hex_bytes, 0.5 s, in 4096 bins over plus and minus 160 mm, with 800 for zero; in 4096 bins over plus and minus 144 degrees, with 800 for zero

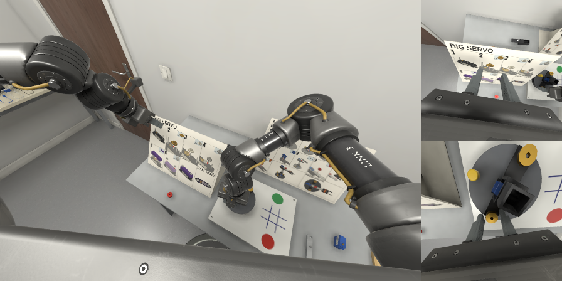R 85 637 189, -1 100 0, 95 1 -33, 34. L -214 371 402, 28 87 41, 82 0 -57, 40. Base. Head 5 50. Camera 726, 0 77 64, 100 0 0

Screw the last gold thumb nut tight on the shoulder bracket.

8017FD80880180148BB17800800800800800800A3E800800800800800
